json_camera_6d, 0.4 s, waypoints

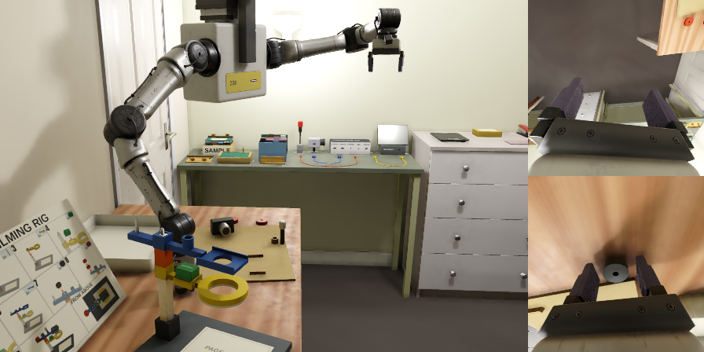R -237 310 1334, 0 96 28, -100 -1 2, 59. L 441 -390 1699, 0 98 20, -93 -8 36, 94. Base. Camera 691, 0 -96 -28
{"right": {"position": [-0.237, 0.310, 1.334], "rotation": [-0.017, 0.285, -0.959, -1.000, -0.007, 0.016], "gripper": 0.059}, "left": {"position": [0.441, -0.390, 1.699], "rotation": [-0.372, 0.187, -0.909, -0.928, -0.077, 0.364], "gripper": 0.094}, "base": [0.000, 0.000, 0.000]}

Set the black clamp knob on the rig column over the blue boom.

{"right": {"position": [-0.237, 0.317, 1.335], "rotation": [-0.005, 0.282, -0.959, -1.000, -0.001, 0.005], "gripper": 0.031}, "left": {"position": [0.441, -0.391, 1.699], "rotation": [-0.372, 0.187, -0.909, -0.928, -0.077, 0.364], "gripper": 0.094}, "base": [0.000, 0.000, 0.000]}
